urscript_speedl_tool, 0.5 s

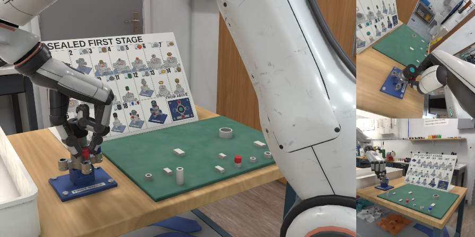R -186 304 716, 0 100 1, 88 0 47, 0, tips 22 51 176, 23 81 178, 9 64 89, -14 61 80, -31 59 72. Base. Camera 406, 0 32 95, 100 0 0

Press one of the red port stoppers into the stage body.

speedl(in_tool([0.001, 0.001, 0.009, 0.00, 0.00, 0.00]), a=5)
rq_move(255)
set_thumb([0.000, 0.000, 0.000])
set_index([0.000, 0.000, 0.000])
set_middle([0.000, 0.000, 0.000])
set_ring([0.000, 0.000, 0.000])
set_little([0.000, 0.000, 0.000])
set_base([0.000, 0.000, 0.000])
